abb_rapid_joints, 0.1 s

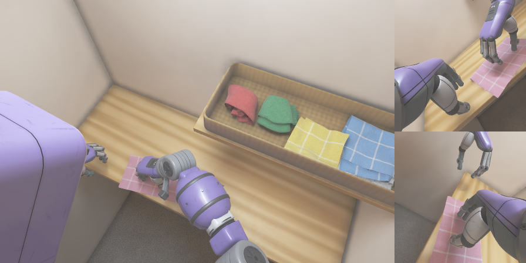R joints 59 14 -68 83 69 -59 -33, 390 103 849, -8 2 -100, 4 100 2, 46, tips 15 16 124, 21 77 126, 4 77 125, -13 78 122. L joints -9 23 15 131 34 -64 -8, 347 272 896, 13 -3 -99, -97 20 -14, 39, tips 15 -20 124, 21 -74 125, 4 -74 126, -13 -75 122. Torso joints 505. Base. Camera 183 -213 1748, 42 26 -87, 44 -90 -5
T_ROB_R: MoveAbsJ [58.7,14.4,-68.4,82.9,68.6,-59.1,-33.4], vmax, fine, tool0;
T_ROB_R: g_MoveTo 45.6;
T_ROB_R: Set_thumb [15.3,16.4,124.3];
T_ROB_R: Set_index [20.9,77.1,125.6];
T_ROB_R: Set_middle [4.1,76.9,125.3];
T_ROB_R: Set_ring [-12.8,77.6,121.8];
T_ROB_L: MoveAbsJ [-8.9,23.0,15.1,130.8,34.2,-64.1,-7.8], vmax, fine, tool0;
T_ROB_L: g_MoveTo 39.5;
T_ROB_L: Set_thumb [15.0,-19.7,124.4];
T_ROB_L: Set_index [20.9,-74.2,125.4];
T_ROB_L: Set_middle [3.9,-74.2,125.6];
T_ROB_L: Set_ring [-12.8,-74.8,121.7];
Set_torso [505.3];
Set_base [0.0,0.0,0.0];

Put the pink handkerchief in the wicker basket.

T_ROB_R: MoveAbsJ [59.9,13.0,-69.2,79.6,70.9,-58.9,-43.2], vmax, fine, tool0;
T_ROB_R: g_MoveTo 45.9;
T_ROB_R: Set_thumb [15.4,16.1,124.3];
T_ROB_R: Set_index [20.9,77.0,125.6];
T_ROB_R: Set_middle [4.2,77.0,125.3];
T_ROB_R: Set_ring [-12.7,78.0,121.7];
T_ROB_L: g_MoveTo 39.4;
T_ROB_L: Set_thumb [15.2,-19.4,124.4];
T_ROB_L: Set_index [20.9,-74.3,125.4];
T_ROB_L: Set_middle [4.0,-74.2,125.6];
T_ROB_L: Set_ring [-12.7,-74.8,121.7];
Set_base [-0.2,0.0,0.0];
